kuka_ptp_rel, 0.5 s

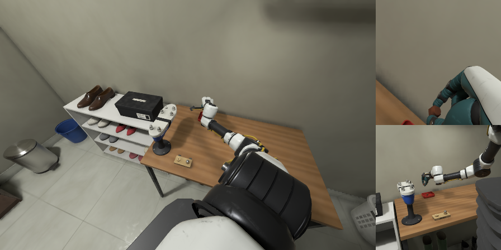R joints 3 49 71 -14 -35 75, 472 -687 119, 34 -36 -87, 57 -66 49, 4, tips 15 34 124, 16 61 125, 7 46 62, -10 42 56, -22 42 51. Torso joints 384. Base. Head -47 45. Camera 54 -66 687, 47 -51 -72, -73 -68 1

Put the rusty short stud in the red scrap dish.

PTP_REL {A1 1.70, A2 -3.89, A3 -10.93, A4 -15.75, A5 0.21, A6 22.15}
GRIP(0.0)
